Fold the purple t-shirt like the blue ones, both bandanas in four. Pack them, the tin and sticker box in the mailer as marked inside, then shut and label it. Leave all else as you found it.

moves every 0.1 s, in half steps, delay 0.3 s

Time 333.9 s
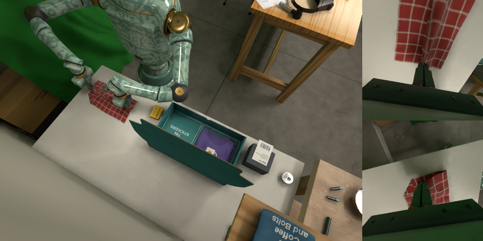C567 R373762410500600500548500588002e328685462 L429761380500600500547500588002e501713374

R509450517501500501500 L508452518e501472490
R509448517 L507448515
R507448515 L506446514500502500500
R505448513500500500500 L505446513
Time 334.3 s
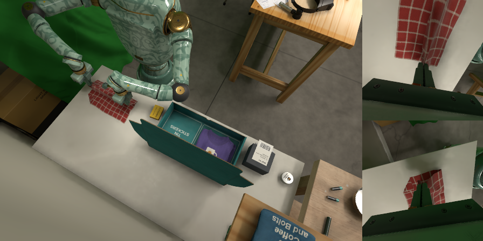C567 R375755412500600500548500588002e327680464 L430755383500600500547500588002e502708372

R503446511 L503446511
R503446508 L500446511
R500446508 L499446510
R499446510 L497446509
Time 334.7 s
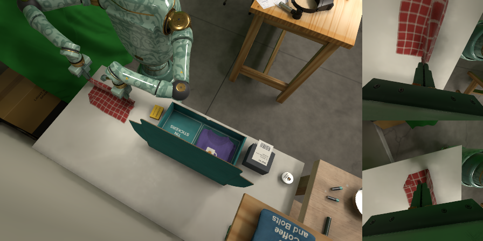C567 R376744416499600500548500588002e326673466 L432743386500600500548501588002e502700369

R499446510 L496446510e490462496
R497446509 L496444510
R496444507 L496446507
R494444506 L494446506
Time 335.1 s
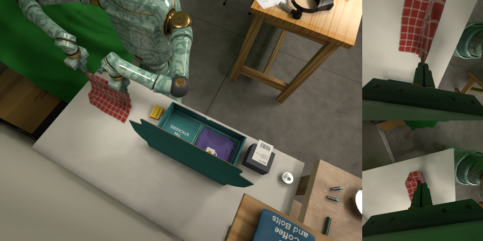C567 R376730418500600500548500588002e326663470 L431730388500600500548500588002e500687368

R493446504 L493444504
R494448503 L494446503
R494448500 L493448502
R493450499 L492452500
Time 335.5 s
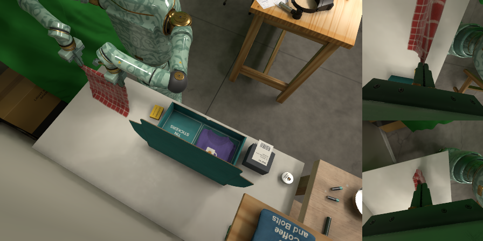C567 R375718419499600500547500588002e327657473 L430718390500600500548500588002e498677368

R493462499 L493462499e492482503
R496476499 L496474499e496490502
R499488499 L499488499
hold
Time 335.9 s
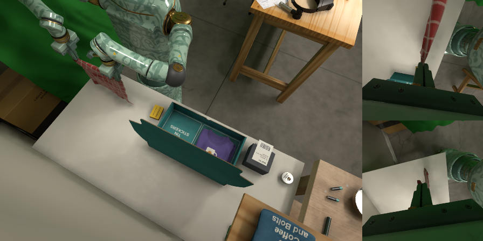C567 R373707419499600500547500588002e328651476 L428707390500600500548500588002e496669369

hold
hold
hold
hold
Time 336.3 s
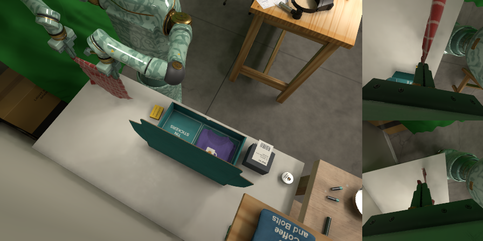C567 R373705419499600500547500588002e328651476 L428705389500600500548500588002e495668369

hold
hold
hold
hold
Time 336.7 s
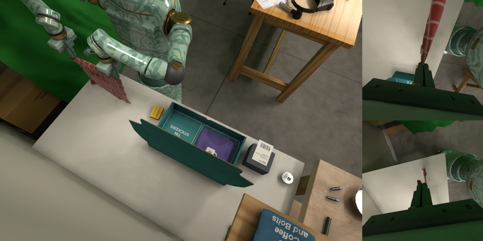C567 R373705419499600500547500588002e328651476 L428705389500600500548500588002e495668369

hold
hold
hold
hold
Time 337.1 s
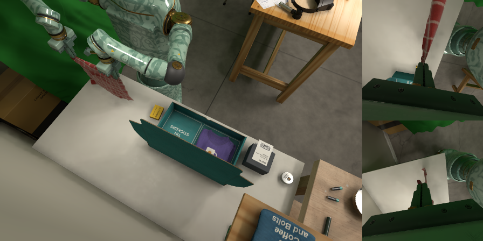C567 R373705419499600500547500588002e328651476 L428705389500600500548500588002e495668369

hold
hold
hold
hold
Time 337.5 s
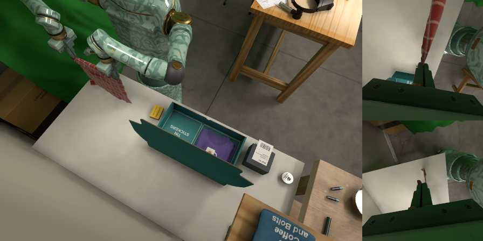C567 R373705419499600500547500588002e328651476 L428705389500600500548500588002e495668369

hold
hold
hold
hold
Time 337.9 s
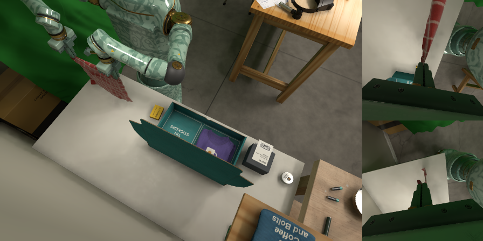C567 R373705419499600500547500588002e328651476 L428705389500600500548500588002e495668369

hold
hold
hold
hold
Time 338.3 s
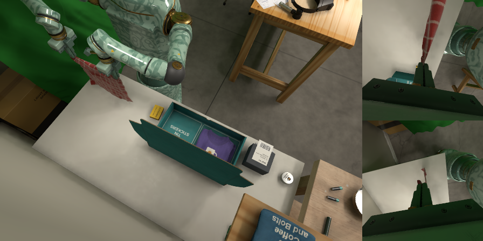C567 R373705419499600500547500588002e328651476 L428705389500600500548500588002e495668369

R499506499 L499506499
R496512496 L497512494501500501500
R493522490 L494522489
R491528486499500499500 L493528485500498500500
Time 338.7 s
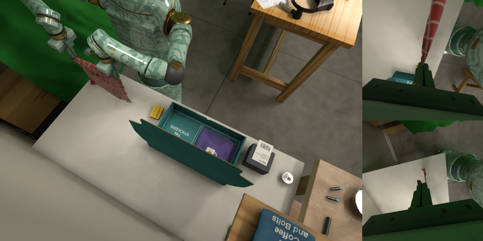C567 R373705419499600500547500588002e328651476 L428705389500600500548500588002e495668369

R488532483499500499500 L490532482
R487532482 L488532480
R490532479 L490532479
R490530476 L490530476
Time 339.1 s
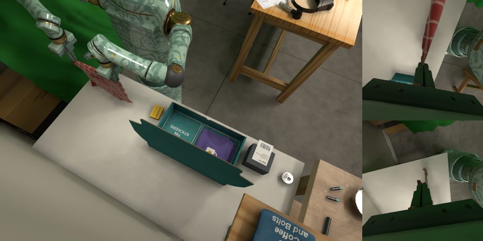C567 R371710416500600500547500588002e327655474 L426710386500600501547499588002e495674368

R488530475 L488530475
R488530475 L489528473
R489528473 L489528473
R489526471 L489526471
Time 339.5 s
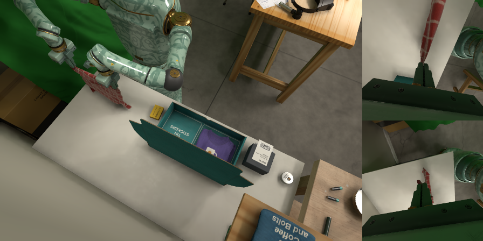C567 R369717412500600500548500588002e327659471 L424717382500600501547499588002e494679368

R489524471 L489524471
R488522472 L488524469e492528503
R487520471 L488522469e487530505
R487520468 L488520469
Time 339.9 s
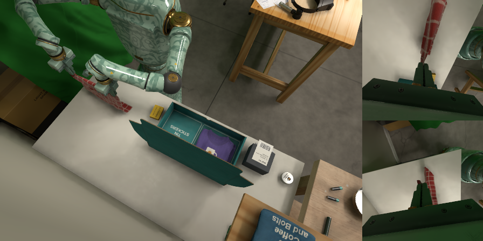C567 R366724405500600500548500588002e328665466 L421724375500600501547499588002e492686368

R488518466 L488518466
R488518466 L485518466
R485516466 L486518465
R485514464 L486514465
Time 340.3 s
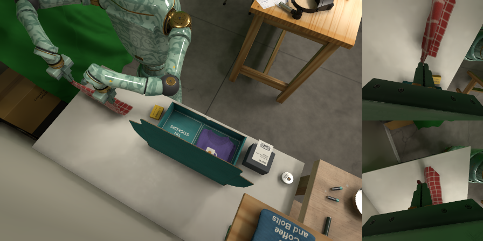C567 R363728398500600500547500588002e329667463 L419728369500600501547499588002e490690369

R486512465 L486510465
R486510465 L488510464
R486506462 L488508464
R488504464 L488506464
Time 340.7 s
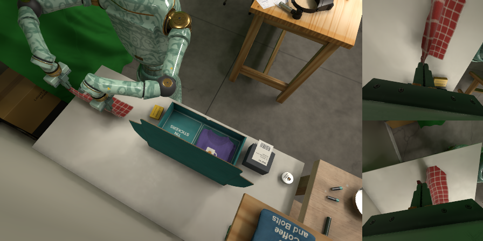C567 R360732390500600500548500588002e332671457 L415732361500600501547499588002e486693370

R488504464 L488504464
R486504462 L488502461
R488502464 L488502464
R488500466 L488502466
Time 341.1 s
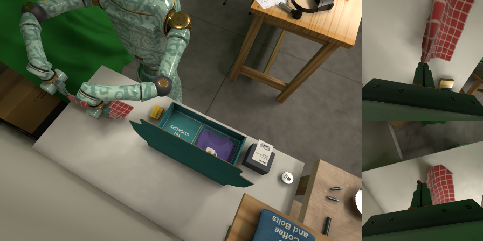C567 R356734381501600500548500588002e337674450 L412734351500600501547499588002e480694372

R491500475 L492500473
R494500483 L495498482
hold
R501498499
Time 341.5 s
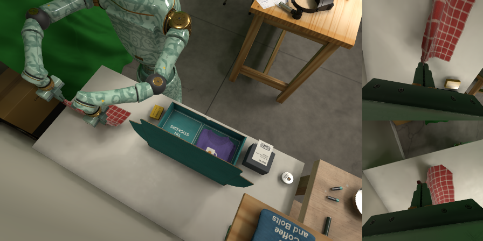C567 R354735374501600500547500588002e341676445 L409735344500600501547499588002e475694373

hold
hold
hold
hold
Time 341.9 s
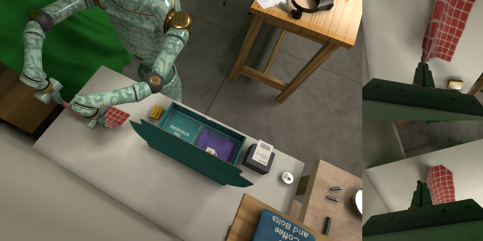C567 R353735371500600500547500588002e343677444 L409735341500600500547500588002e473693374

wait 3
R502490504 L502490504
R503482508 L503480508
R507470515 L506470514
R510462518 L509462520
R512456522e490466513 L512456522
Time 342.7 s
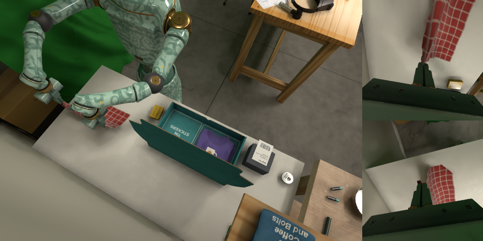C567 R353734372500600499547500588002e342675444 L409734342500600500547500588002e474692373

R513456524503500500500e493464516 L510454524
R513456524 L512454525
R512456525 L511456527
R513458527 L511458527
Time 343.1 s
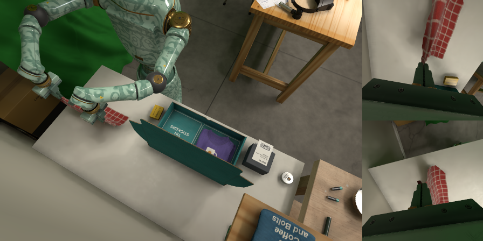C567 R355727375500600499547501588002e340671447 L411727345500600500547500588002e477689372

R513458527 L512458528
R515460528 L513458529e515476495
R516460529 L515458528
R516460529 L513460529
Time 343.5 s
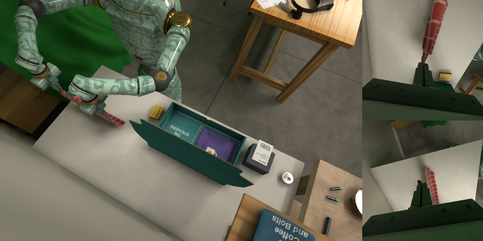C567 R358717381500600500548500588002e339664451 L413717351500600500547500588002e480683370

R516460529 L513460532
R516462529 L515462531
R515464528 L515466528
R512474522 L512474522
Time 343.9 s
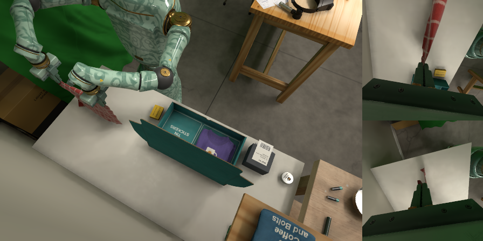C567 R361708387500600500547500588002e337658455 L416708357500600500547500588002e484676370

R509484517 L506482517
R504490510 L503490508
R500496503
L501500501
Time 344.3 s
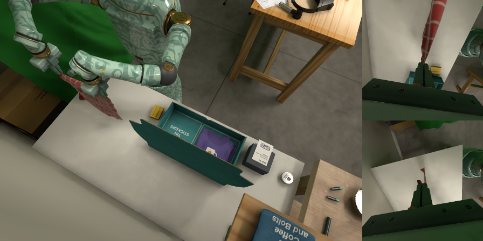C567 R364701392500600500548500588002e336653459 L419701363500600500547500588002e488670370

hold
hold
hold
R534480560 L531478560
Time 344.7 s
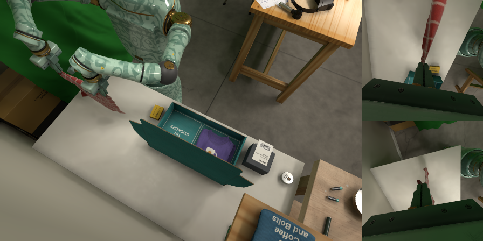C567 R365700393500600501548499588002e336652460 L419700364500600500547500588002e488669370

R555466599 L552466599
R512490520 L512490520e506500500
R447532402 L447532402e434548500
R451538409 L453538408
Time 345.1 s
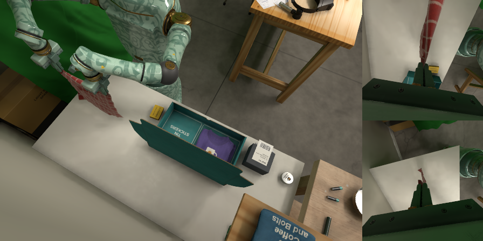C567 R369698401500600500548500588002e334648467 L423698371500600500547501588002e494664370

R519494535 L519494535
R568450623 L565450623
R527476553 L531478552
R459522427e527538429 L460522426e431550500
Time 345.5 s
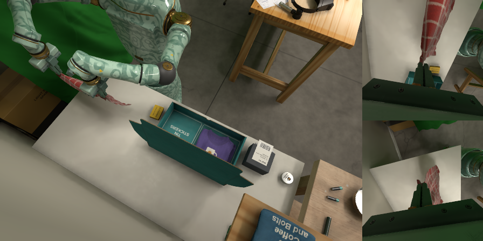C567 R363702391501600503548497588002e335651462 L418702362501600502547498588002e490667370

R438544388 L439544384
R469534448 L475536445
R512492520 L512494520
R524474542 L524476542
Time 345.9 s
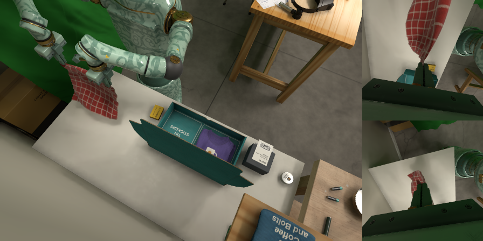C567 R368697399499600499547501588002e336651461 L422696370499600499548502588002e489667370

hold
L505496513
R493510485
hold
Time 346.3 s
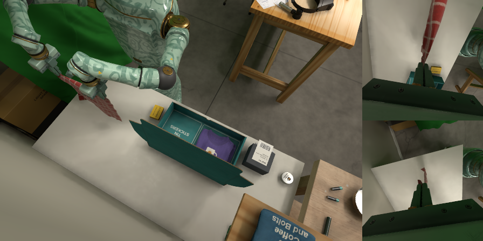C567 R364701392500600501548500588002e335651461 L419701362500600500547500588002e490668369

hold
hold
hold
R499502499
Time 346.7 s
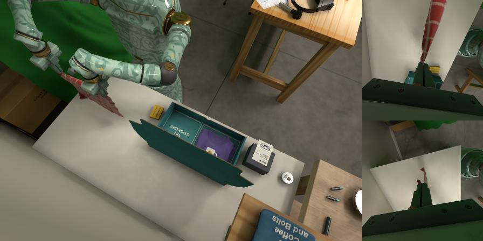C567 R364701392500600501548499588002e336652460 L419701363500600501547499588002e488669370

hold
hold
hold
L501498501
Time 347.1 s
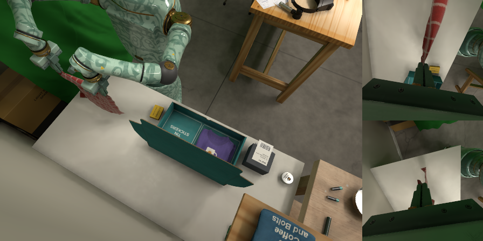C567 R365701393500600501547499588002e336652460 L419701364500600500547500588002e488669370

hold
hold
hold
R501496501 L500496503
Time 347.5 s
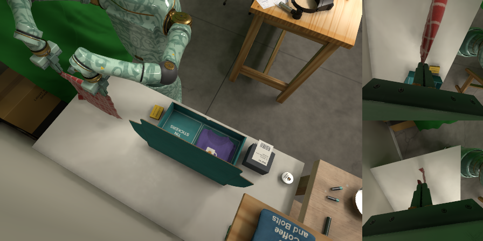C567 R365700394500600501547500588002e336652460 L419700364500600500547500588002e488669370

R501498501
hold
hold
hold
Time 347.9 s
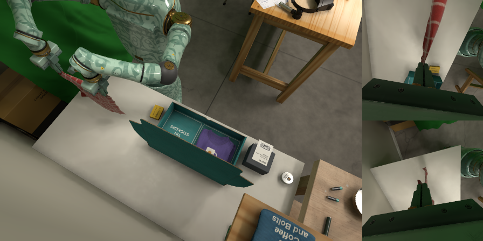C567 R365700393500600501548500588002e336652460 L419700364500600500547500588002e488669370

hold
hold
hold
hold
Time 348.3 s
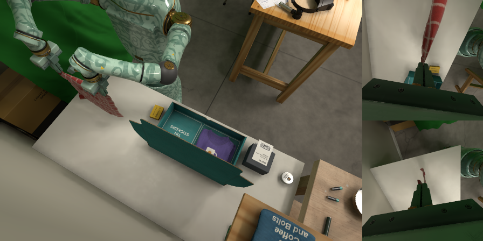C567 R365700394500600501547500588002e336652460 L419700364500600500547500588002e488669370

hold
hold
hold
hold
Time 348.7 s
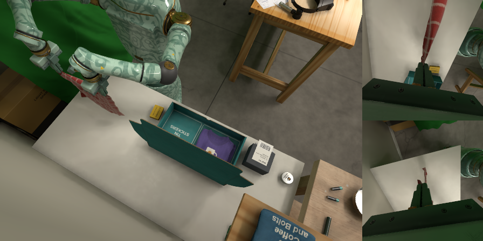C567 R365700394500600501548500588002e336652460 L419700364500600500547500588002e488669370

hold
R493498487 L494498486
R485498472 L487500471e485492505
R476502455 L478504454
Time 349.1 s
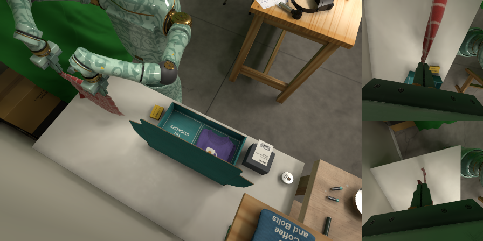C567 R365700394500600501548500588002e336652460 L419700364500600500547500588002e488669370

R472506445 L473504444
R472510445 L473510444
R473512450 L476512450
R481514462496500502500 L482516461
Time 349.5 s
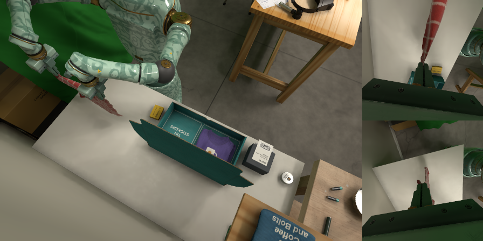C567 R362700388500600501547499588002e339653456 L416700358500600501547499588002e484668371

R488518475 L489518473
R493526487 L494526489
R497534497 L497536497
R503544506 L503546503
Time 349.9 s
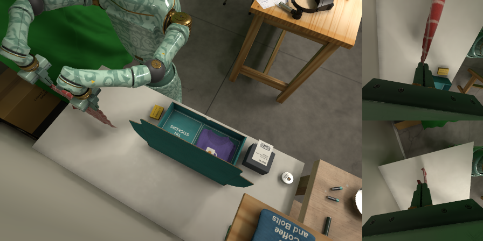C567 R356703377500600500548500588002e344658448 L411703347500600501547499588002e475671373

R506548508 L506548508
R509546517 L509544517
R512538525 L513538527
R518534534 L519534535
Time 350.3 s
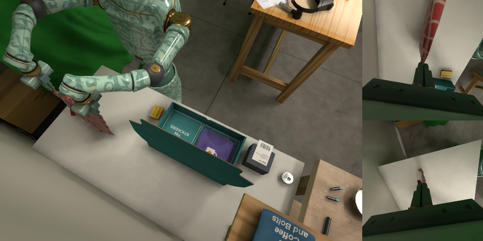C567 R355711375500600499548501588002e343662447 L410711345500600500547500588002e475676372

R522532541 L521532539
R524532545e477502527 L525532543
R525530546 L525530546
R525530546 L525530546
